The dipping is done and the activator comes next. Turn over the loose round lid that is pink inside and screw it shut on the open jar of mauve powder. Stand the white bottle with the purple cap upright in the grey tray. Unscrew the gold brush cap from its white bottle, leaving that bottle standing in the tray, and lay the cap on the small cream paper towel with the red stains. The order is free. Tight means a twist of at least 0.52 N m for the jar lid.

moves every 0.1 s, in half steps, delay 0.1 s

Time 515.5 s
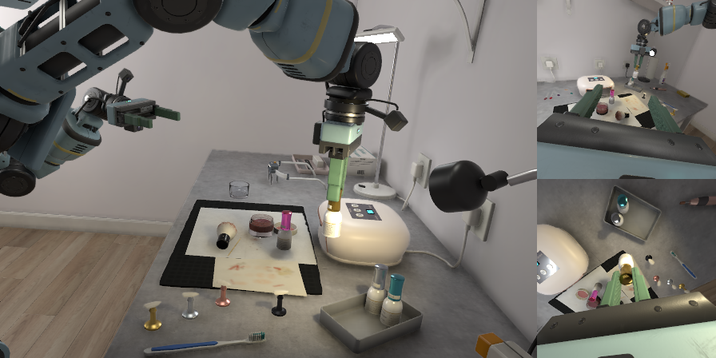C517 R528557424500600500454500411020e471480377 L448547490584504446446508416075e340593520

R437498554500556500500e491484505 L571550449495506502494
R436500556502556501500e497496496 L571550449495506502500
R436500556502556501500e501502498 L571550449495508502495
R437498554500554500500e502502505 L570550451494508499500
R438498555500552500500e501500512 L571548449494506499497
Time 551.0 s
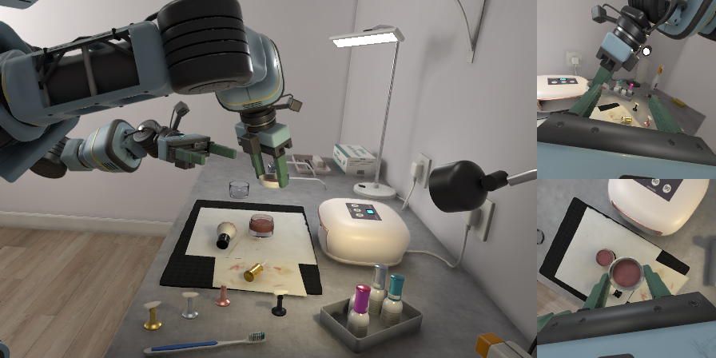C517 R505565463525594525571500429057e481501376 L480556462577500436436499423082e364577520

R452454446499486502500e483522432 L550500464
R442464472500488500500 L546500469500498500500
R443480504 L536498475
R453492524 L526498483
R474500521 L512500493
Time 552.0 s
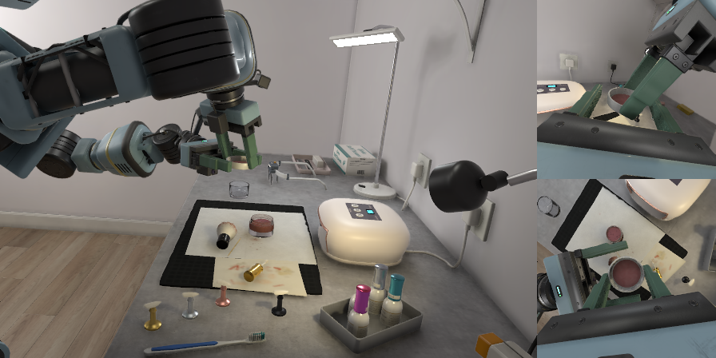C517 R489555457522594527578500437057e478501365 L492556452578500437437500422082e376572507

L495500502
hold
L499500502
L500500500500500500460
L500500500500500500460
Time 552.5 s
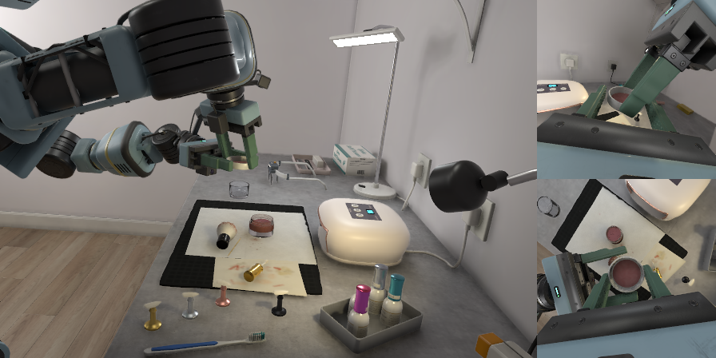C517 R490555457522594526577500437057e478501365 L492556452578500437437500422061e375573507

L500500500500500500490
L500500500500500500490
L500500500500500500490
hold
hold
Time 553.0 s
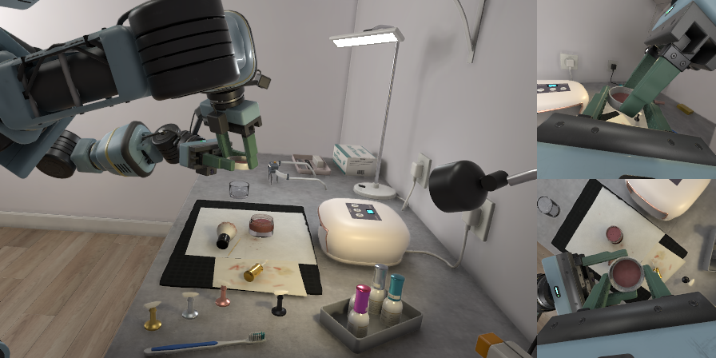C517 R490555457522594527577500437057e478501365 L492556452578500437437500422058e375573507

hold
hold
R500500500500500500515
R502494501
R505470504
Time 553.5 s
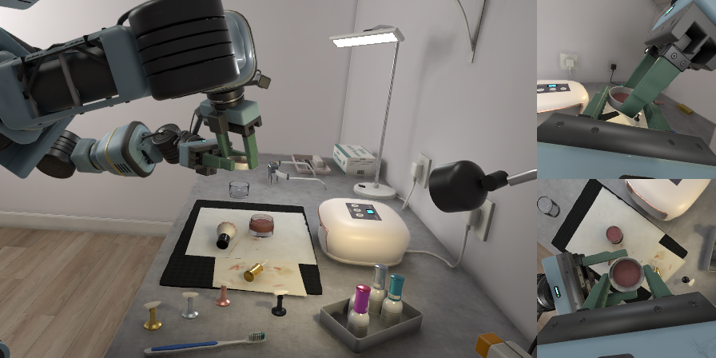C517 R490555457522594526577500437066e478501365 L492556452578500437437500422058e375573507

R506448510496492498500
R506450510488460492500
R505464504480428486500e500488513 L499500502496500503500
R504478502476412484500e504496515 L500500500474500521500
R500490500476408486500e504496515 L500500500448500539500
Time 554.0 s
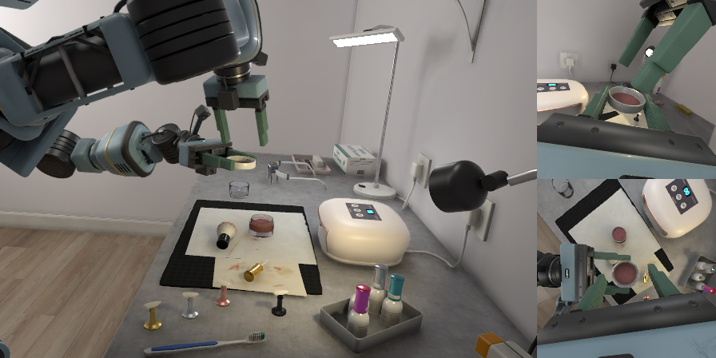C517 R491544459518595524595489470072e477497367 L491556452578500437437495422058e375573508

R498494499476406486500e504496515 L500500500430500553500
R499496497477406487500 L500500500420502562500
R501496498477406487500 L500498500414502563500
R499498497479406488500 L500500500414500565500
R499498497480406491500e504502515 L500500500414500565500
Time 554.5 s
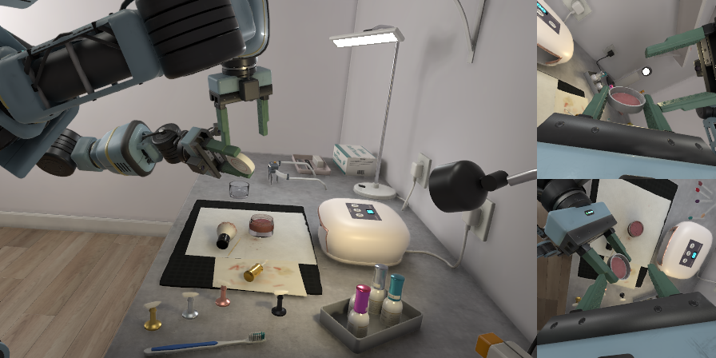C517 R490543458512598515574481565072e478495372 L491556452578500437468414461058e375571509

R499498497480406491500 L500500500414502565500
R501498498483404494500 L500500500414502565500
R499498497484404497500 L500498500414500565500e501496503
R499500497484406497500e506504516 L500500500414500565500
R499500497485406499500 L500500500414502563500
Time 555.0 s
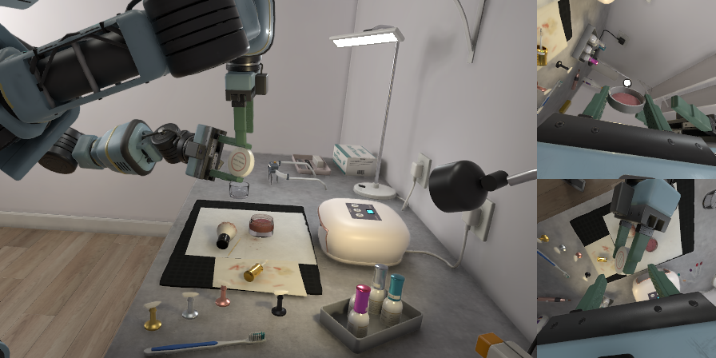C517 R490542458506599508502492600072e479495375 L491556452578500437524408531058e375571510

R499500497486406502500 L500500500416502564500
R498498499489406504500e505506513 L500500500416502564500
R498498499492420503500 L500500500424502557500
R499500497495440502500 L500500500437502548500
R501498498497468501500 L500498500458500533500
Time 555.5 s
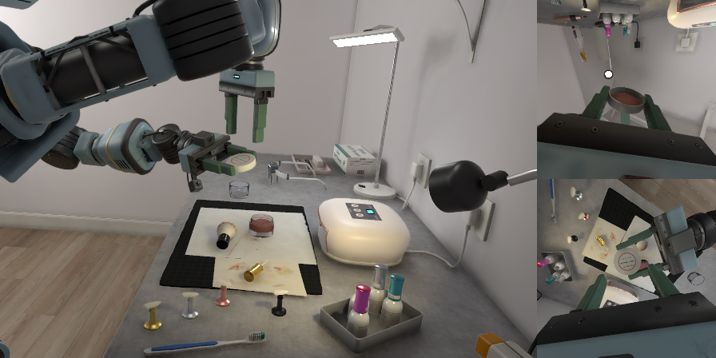C517 R490542457501600501425500566072e480497380 L492556452578500437562484577058e376568513

R500500500497490501500 L500500500475500519500
L500500500487500509500
hold
hold
R496516500
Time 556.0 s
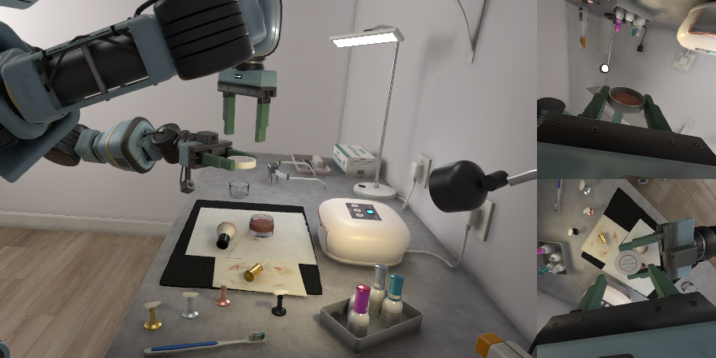C517 R490542457500600500422500563072e481496380 L492556452578500437563500578058e376567513

R491534500500500500497
R492544498
R494546499e507522494
R496540500
R497532501
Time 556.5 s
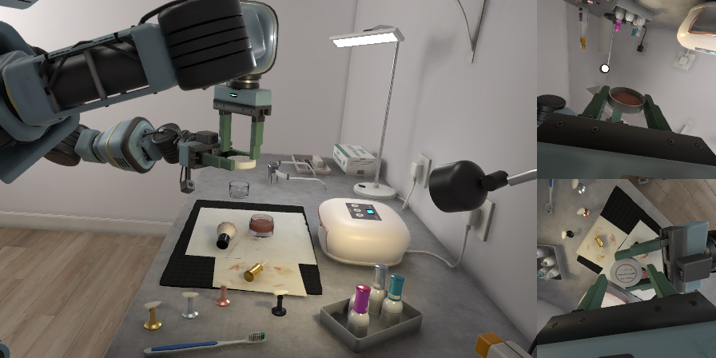C517 R488553457500600500422500563069e482501380 L492556452578500437563500578058e376567514

R500518500
hold
hold
R500500500502500501460
R500500500502500501460
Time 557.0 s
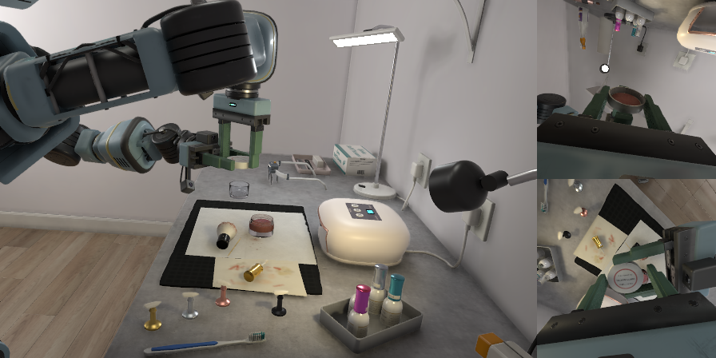C517 R488555457500600500422500563069e482501379 L492556452578500437563500578058e376567514

R500500500500500500460
R497498501500498500490
R497498501500498500490
R497498501500500500490
hold
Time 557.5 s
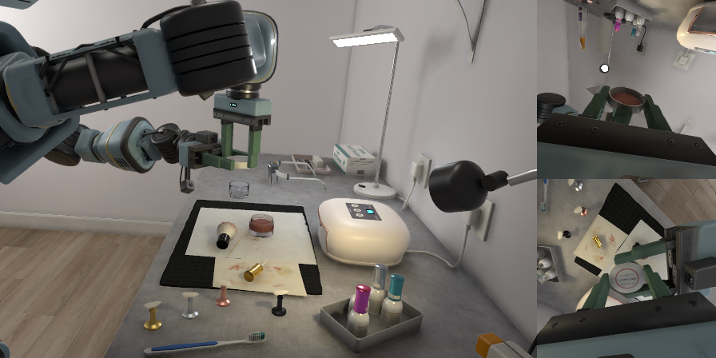C517 R488555457500600500423500563058e482502379 L491556452578500437563500578058e376567514

hold
hold
R497500501
hold
hold
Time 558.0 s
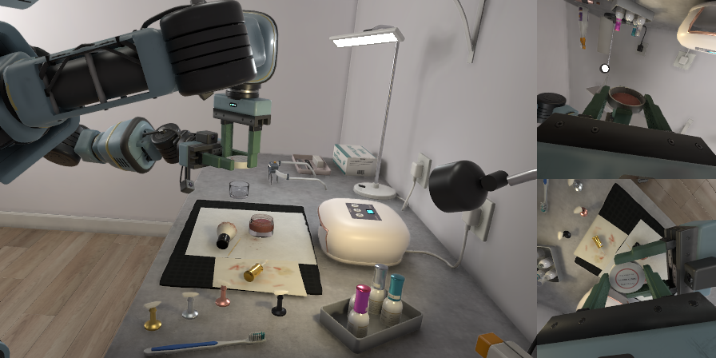C517 R488555457500600500423500563058e482502379 L491556452578500437563500578058e376567514

L501500498499500502514
hold
hold
hold
R513500491 L496500505500500500507
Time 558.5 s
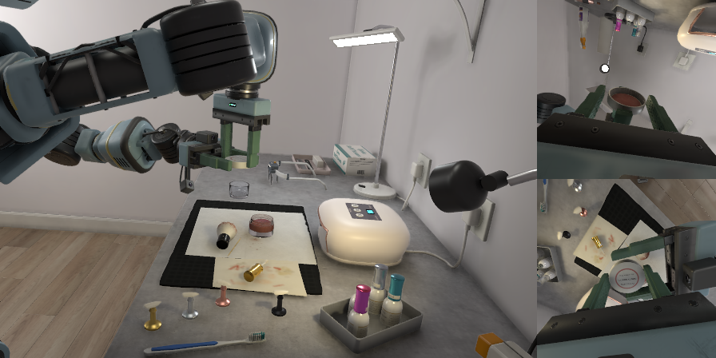C517 R488555457500600500422500563058e482502379 L491556452578500437563500578072e376567514

R537500473 L483500512
R550514484 L478500518500500500506
R549538523 L477498516e482510520
R541554559 L483500512e485510513
R530558576 Le493504506
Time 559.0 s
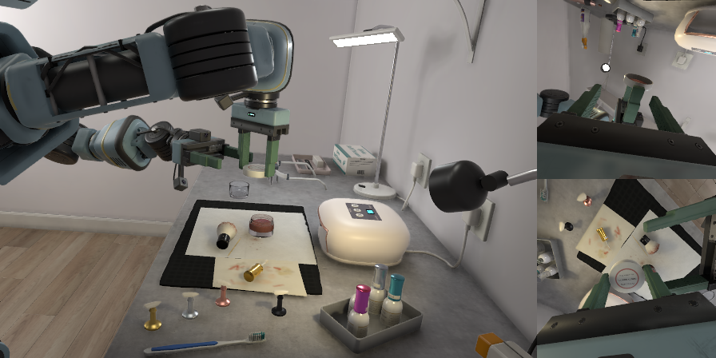C517 R498561458500600500422500563058e483503380 L487556455578500437563500578085e372568518

R525560583
R527568588e505524597
R532576595e500532611
R498496495500502500500 L498498495501502498500
R494478462497506496500
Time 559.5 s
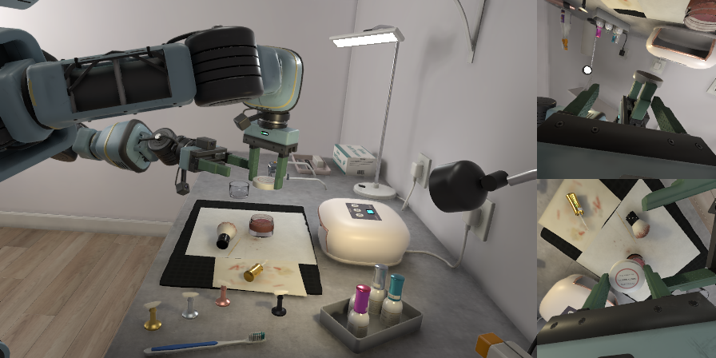C517 R502571475494600503417493555058e485508399 L491564470585505447553507585088e370567523

L492492479504506495504
R499506506
L498498504
L490498502501502498496
L467496518
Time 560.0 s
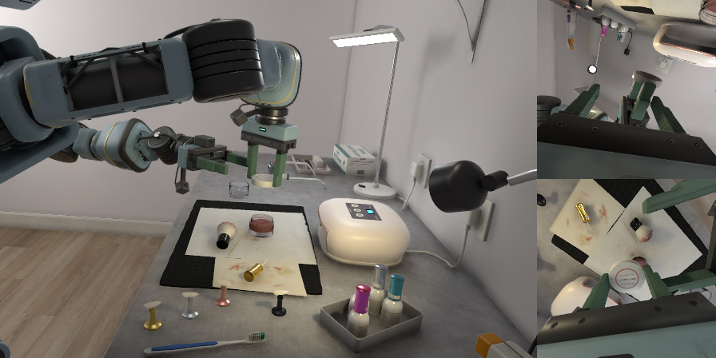C517 R501568471496600502418496558058e485506394 L489562466583504444556505583088e370567522

L444496540501502498500
R504502500 L430496564501502498500
L429494575502506496500
L437492581503510495500
R500502504 L447490583503510493500
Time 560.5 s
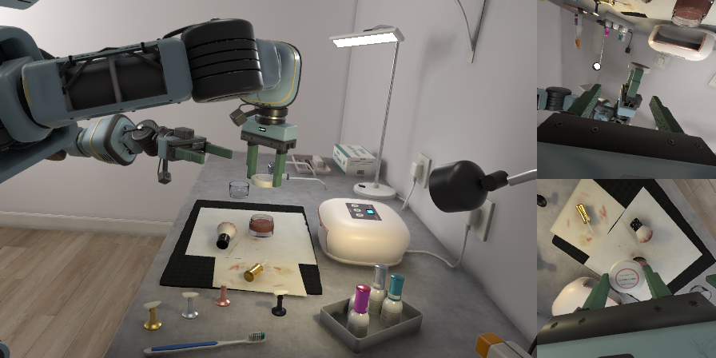C517 R501568471496600502419496558058e485506394 L474561480581502441559503581085e357570534

R506514520500502500500 L458492573503510493500
R511530536498504499500 L471494552503508495500
R517542548497504496500 L485498526
R519548558498506495500 L497500507
R519548562500506496500
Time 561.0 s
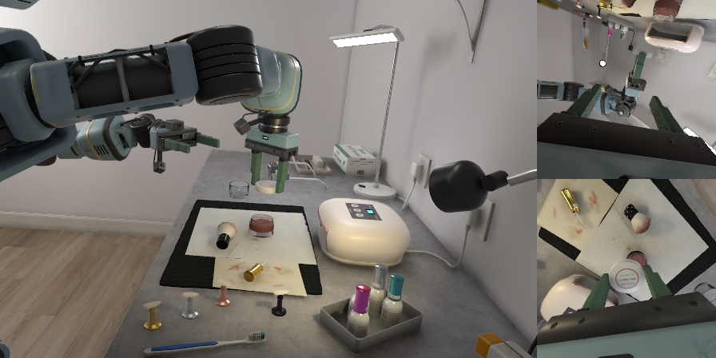C517 R504576479497600500420498560058e485508403 L466559494577500436564499577085e347575537

R519544558499506497500
R514536544499504497500e493536552
R510524531500502496500e498550528 Le500500500
R507512514e502538510
R503504504e503520504
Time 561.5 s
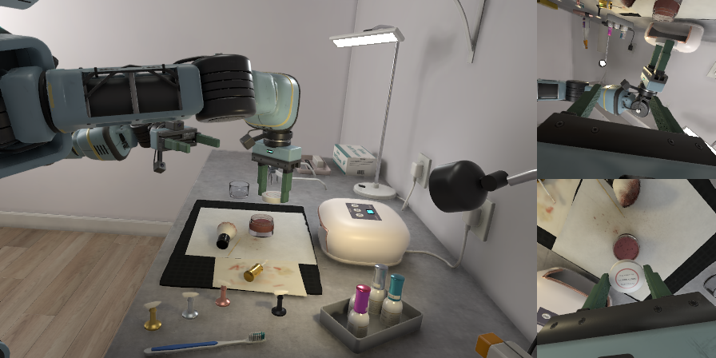C517 R507585492500600499423500563058e483517419 L466559495577500436564499577085e347575537

Re502506501
R500500500
hold
hold
R489506495504500497500
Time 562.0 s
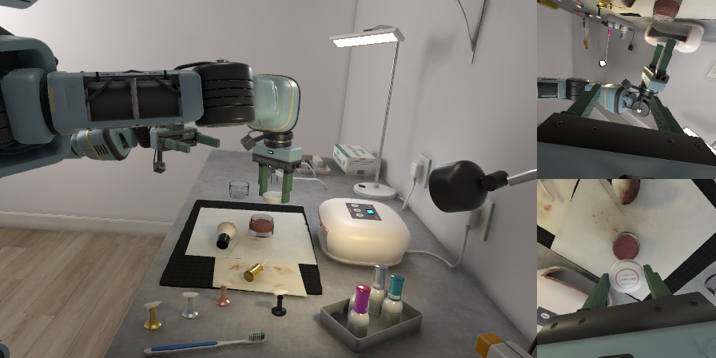C517 R508585492500600500423500564058e483519419 L466559495577500436564499577085e347575537

R477514489510500494500
R473520478514500489500
R472526471517500488500
R474528475515500492500
R483524481509500495500
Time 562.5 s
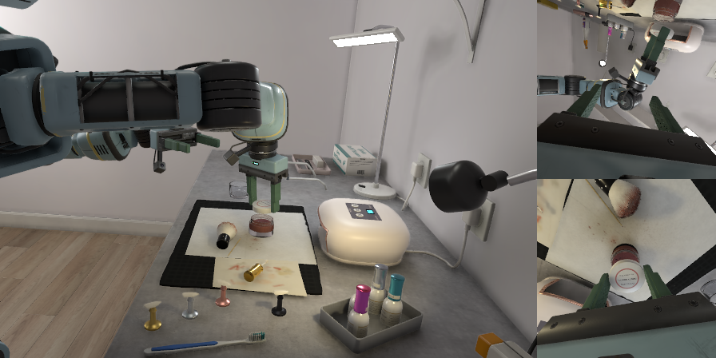C517 R502591487509599510423500564058e486519407 L466559495577500436564499577085e347575537

R492520489504500497500
R497516496
R503510504
R506506507
R506504507499500502500
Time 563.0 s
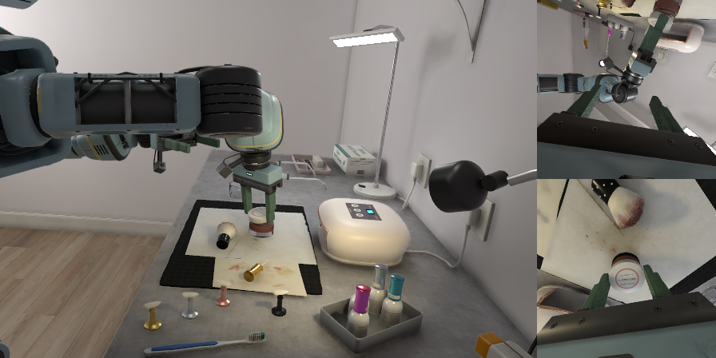C517 R500595486511599513423500564058e486520403 L466559495577500436564499577085e347575537

R506504507496500503500
R505504504490500506500
R505506504486500511500
R504510502485500513500
R502514501486500511500
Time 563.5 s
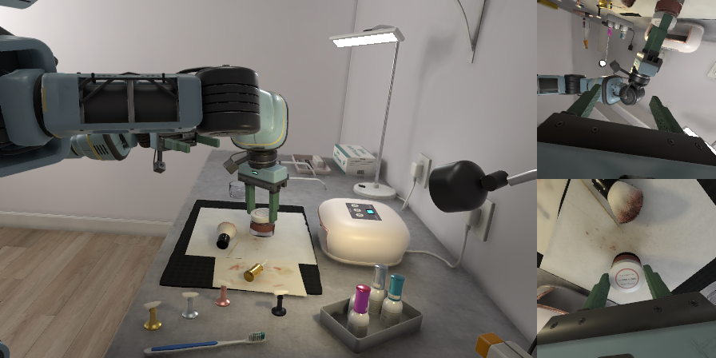C517 R502595487504600505423500564058e486521409 L466559495577500436564499577085e347575537

R500514500492500507500
hold
hold
hold
hold
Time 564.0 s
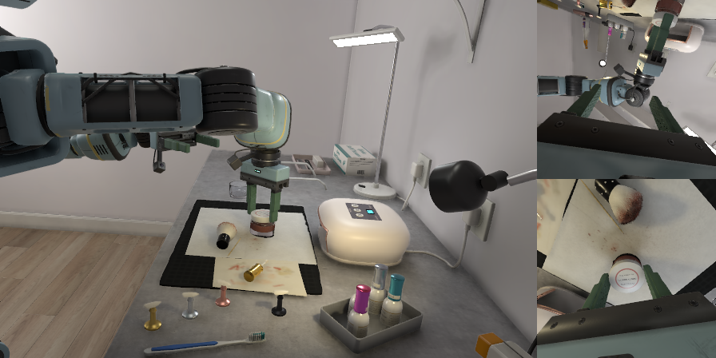C517 R502596487501600499423501564058e485521414 L466559494577500436564499577085e347575537

R499504502494498499500
R499496502487500494500e494502522
R501496503486500491500
R500500500486500491500e492504521
R501500498
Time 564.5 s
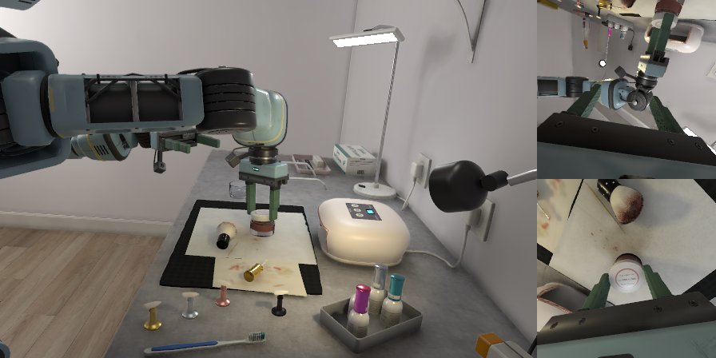C517 R501595487505599491423510563058e484522417 L466559495577500436564499577085e347575537

R502504496
R504504495505500503500
R502504496511500505500
R502508496514500509500
R501510498514500509500
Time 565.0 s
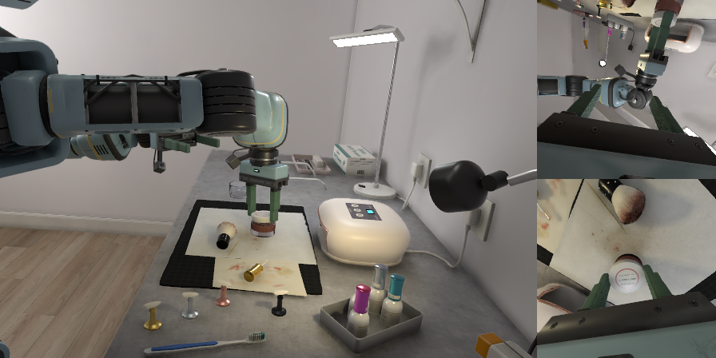C517 R502596487504600494423507564058e484522416 L466559495577500436564499577085e347575537

R501510498508500506500
hold
R501506498500500500500
hold
hold
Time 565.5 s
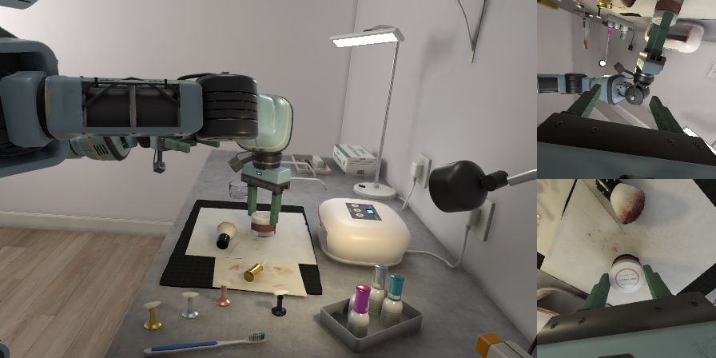C517 R502597486500600501423499564058e485524412 L466559495577500436564499577085e347575537

hold
R498512499
R498516499498508499500
R499516497498544499500e500510504
R498516499498586499500e499510502
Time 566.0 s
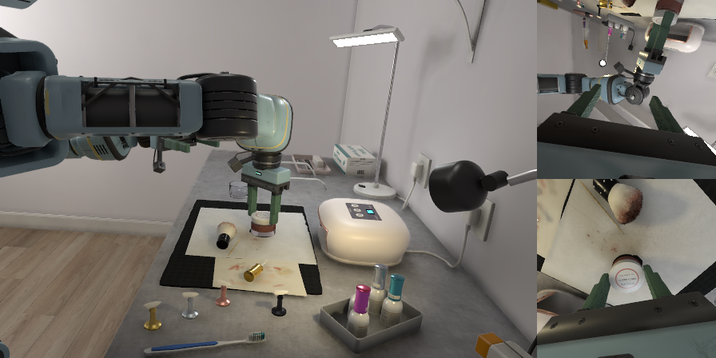C517 R502597487500600501428499569058e485524412 L466559494577500436564499577085e347575537

R498518499498606499500e499508506
R499518497498608499500
R499516497497608501500
R499516497497608501500
R498516495497610501500e499504506
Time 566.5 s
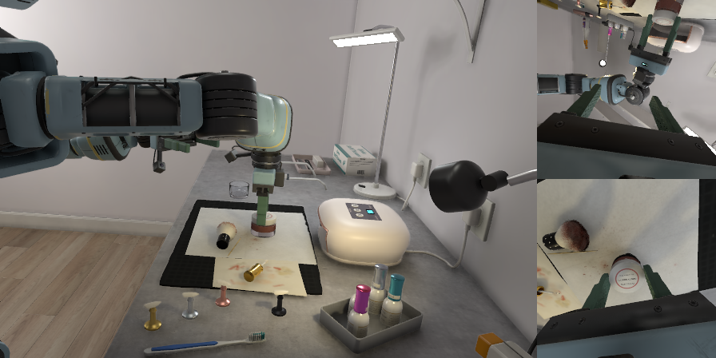C517 R502597487500600502517499599058e485523413 L466559495577500436564499577085e347575537

R498516495497610501500e499508502
R498516495497610501500e499506506
R499516497497608501500
R497516496496608503500
R497518496498610504500
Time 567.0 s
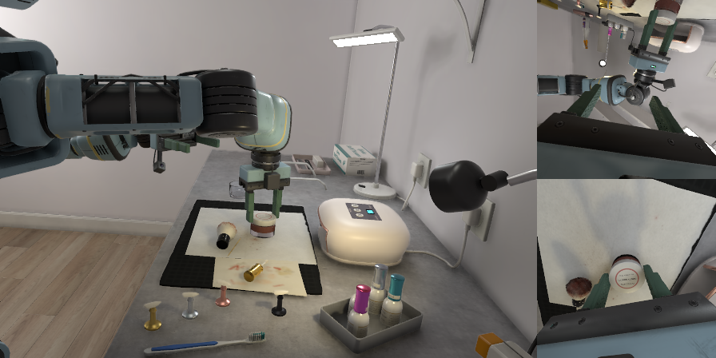C517 R502597488501600501593499537058e485522413 L466559495577500436564499577085e347575537

R497518496499610502500e498502504
R497518496499610502500e499508502
R497518496501610503500e500506500
R497518496501608503500e500504504
R496518498501608503500e499502506
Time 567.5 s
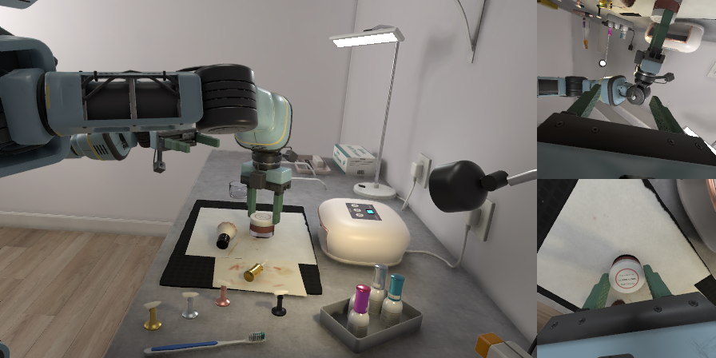C517 R503597487501600500580499440058e484521415 L466559495577500436564499577085e347575537

R496518498501610503500e498498504
R496518498502608501500e499500502
R496518498502608501500e500502500
R496518500502608501500e499500502
R498518499503608499500e500500500
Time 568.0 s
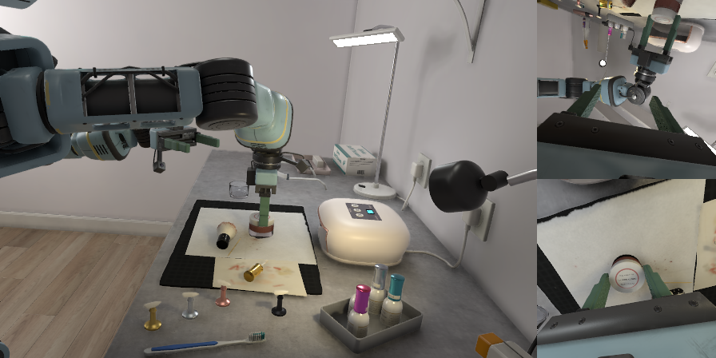C517 R503597487500600499490499401058e484519415 L466559494577500436564499577085e347575537

R498518499503608499500
R500518500503602499500
R500518500501564498500
R502518501501524498500
hold
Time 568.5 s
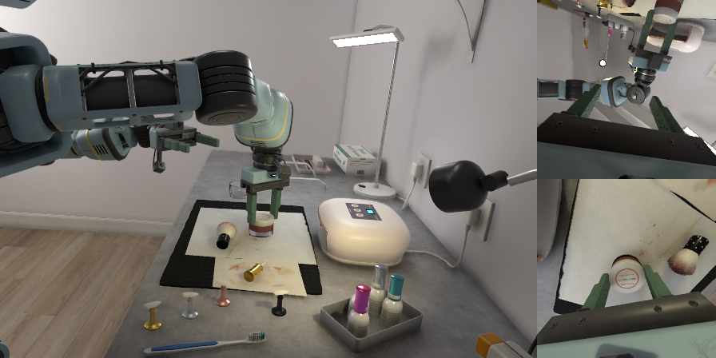C517 R502597487499600500422499437058e484517416 L466559494577500436564499577085e347575537

hold
R502492501499490497500
R502466501499474497500
R502444501501444498500e502482486
R498438499500416500500e502486481
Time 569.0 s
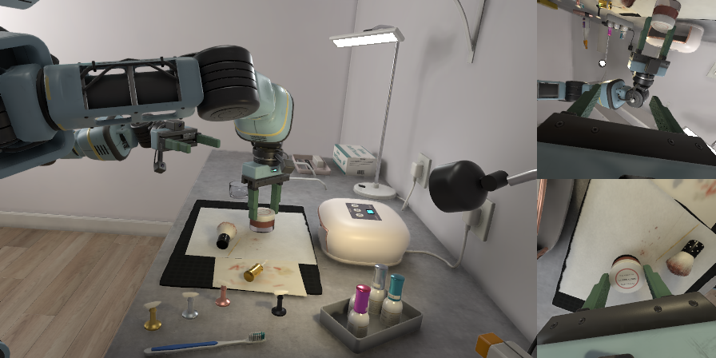C517 R502593487500600500432500427058e483515415 L466559495577500436564499577085e347575537

R495440496499402502500e501484483
R494442493499400502500e501482483
R491444487499402502500e501480479
R488444483500402500500e502482477
R486444482500402500500e501482474
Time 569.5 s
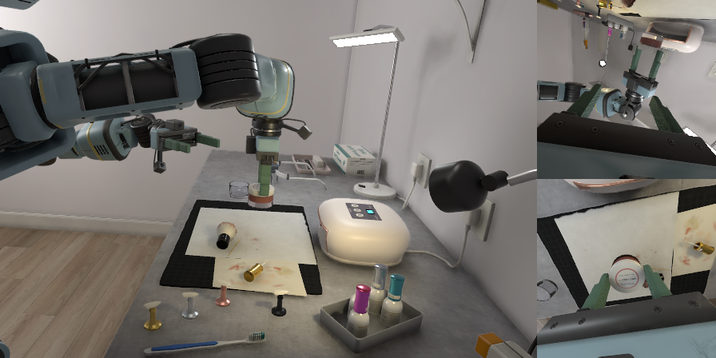C517 R501577484500600500517500402058e484510410 L466559495577500436564499577085e347575537

R486446482498400499500e500482476 L504502497
R484446482497400501500e500484478 L523508489
R484448482499404502500e500486478 L547516476
R490456484499418502500e499488479 L566520465
R493466488500438500500e499488488 L575520458499498502500
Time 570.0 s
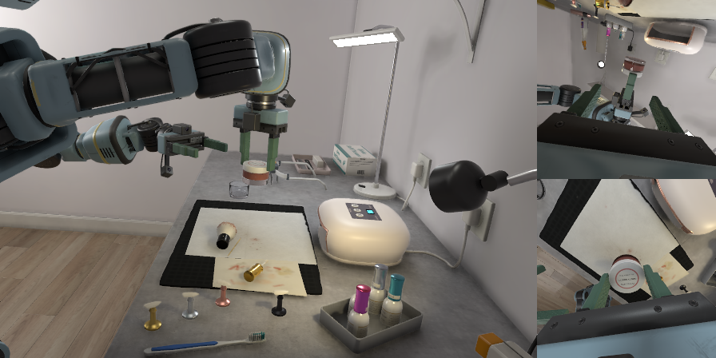C517 R497562479500600500589500454058e484505403 L473561491577500436564499577085e352575533

R494482493500466500500e501498494 L576520456
Re500498500 L571516458
R500502500500498500500 L564510458
L560504458
R500500500 L550502464
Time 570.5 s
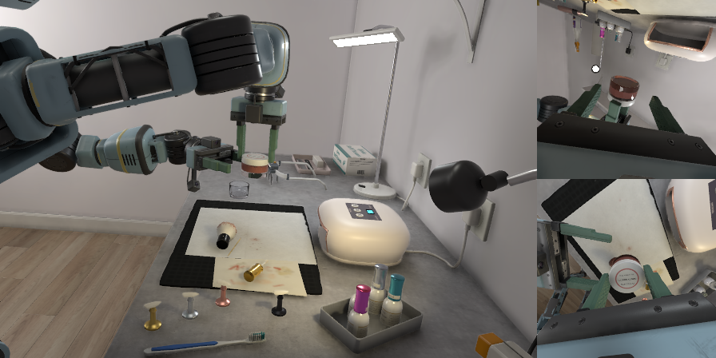C517 R496558478500600500597500475058e484504401 L492565478577500436564499577085e370572517

L541500469
L522500482
L507500494
hold
hold
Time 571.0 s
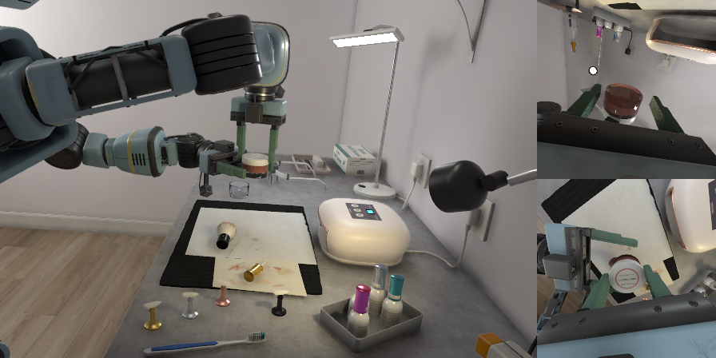C517 R496558478500600500597500475058e484504401 L499565472577500436564499577085e379567508

L501500494500500500487
L501498489
L500498491500498500460
L501500498500498500460
L499502502500500500460
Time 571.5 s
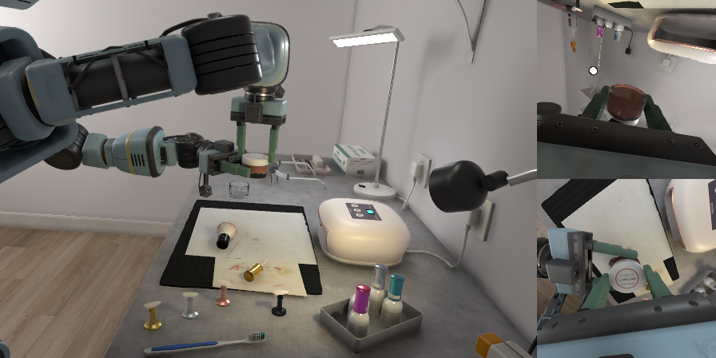C517 R496558478500600500597500475058e484504401 L499564471577500437563499577058e379567508

L500502500500500500490
L500502500500500500490
L500502500500500500490
hold
hold
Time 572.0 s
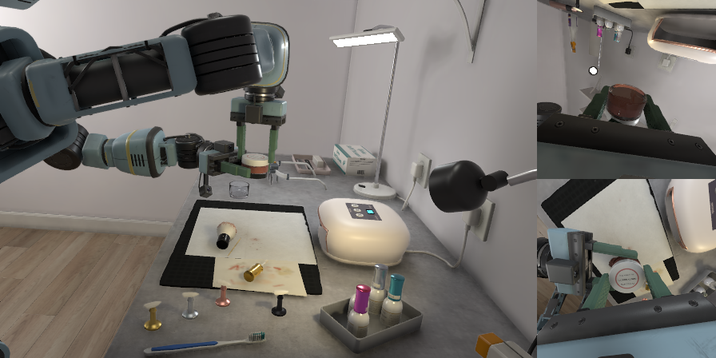C517 R496559478500600500597500475058e484504401 L499564471577500437563499577057e379567508

hold
hold
R501498498499544502500
R503498499500586500500e498494504
R501498498500600500500
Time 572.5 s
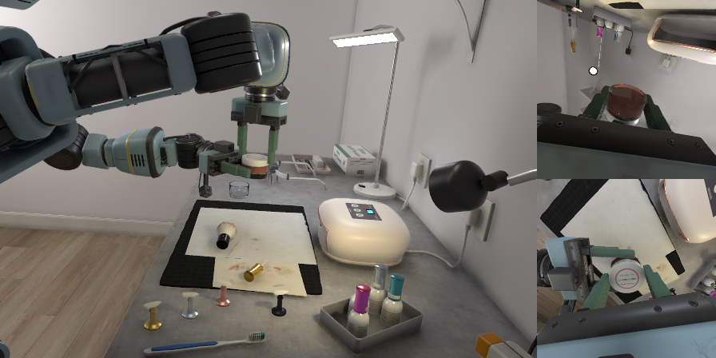C517 R496559478500600500589500454058e484503401 L499564471577500436564499577057e379567508

R501498498502600501500
R501498498503602499500e498492499
R500498500501596498500
R500498500501568498500
R500496500501540498500 L502500501
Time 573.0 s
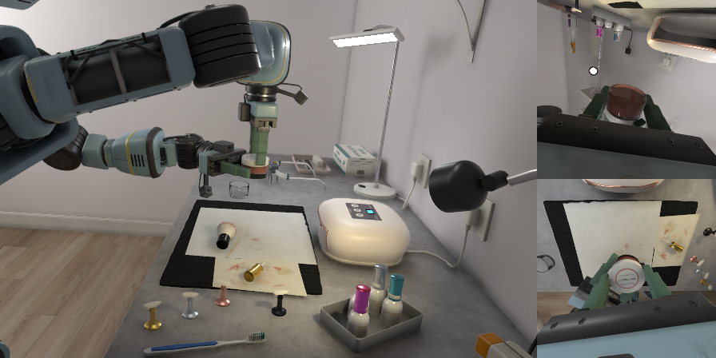C517 R496559477499600499518499402058e483501401 L499564471577499437563498577057e378567508

R500498500503528499500
R500498500503524499500
R500498500501524498500e502504496
R500498500501526498500
R500500500500498500500 L500500500500500500500
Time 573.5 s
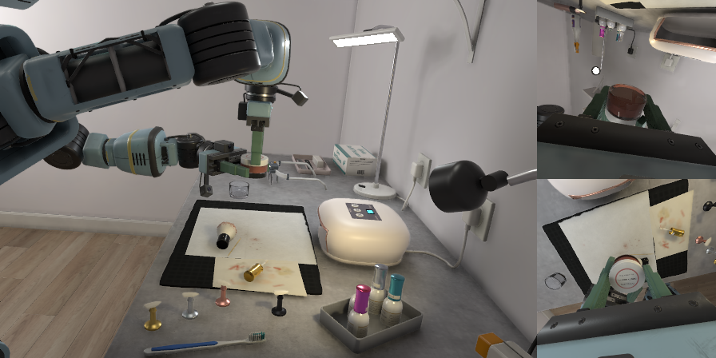C517 R496559477499600499496499400058e483500401 L498564471575499434566498575057e379566508

hold
hold
hold
hold
R500500500500510500500
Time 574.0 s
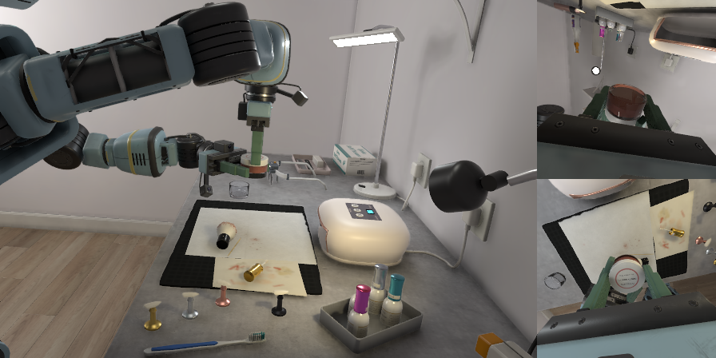C517 R496559477499600499498499400058e483501401 L498564471575499434566498575057e379566508

R500500500500518500500
hold
hold
R504500500501510498500
hold
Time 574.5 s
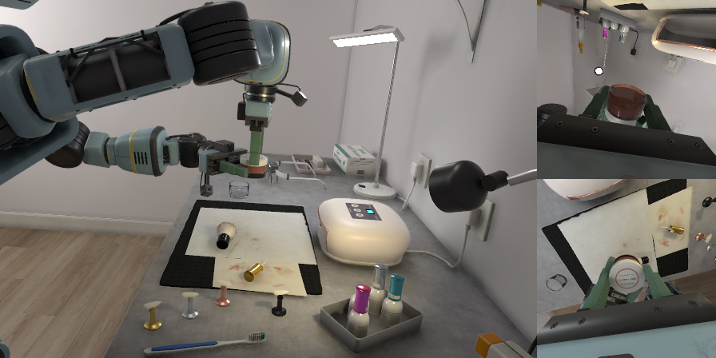C517 R496559477498600499494498400058e483500401 L498564471573499432568499573057e380565507

hold
L500500500500500500500
hold
hold
hold
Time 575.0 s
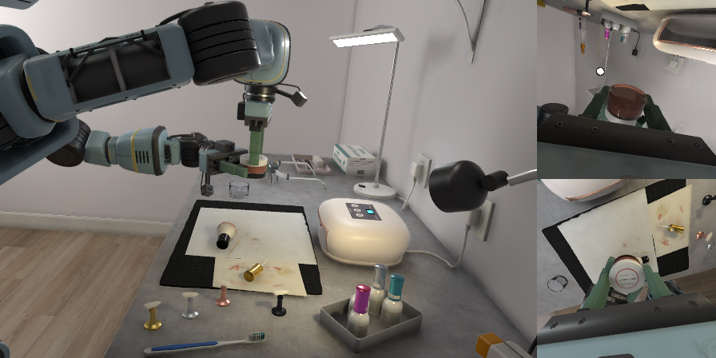C517 R496559477498600499493499400058e483500401 L498564470572499430570499572057e380564507

L500500500500496500523
hold
hold
hold
hold
